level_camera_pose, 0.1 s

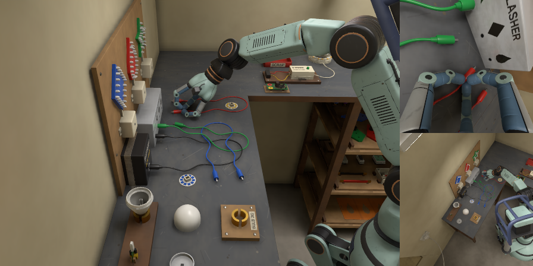R -61 593 905, -65 75 -7, -47 -33 82, 5, tips 0 -12 132, 9 5 132, -8 5 133. Base. Camera 1452, 0 60 80, 100 0 0
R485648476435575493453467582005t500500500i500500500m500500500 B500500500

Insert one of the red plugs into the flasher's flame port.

R485649476435575493453467582000t500504497i496498498m506496496
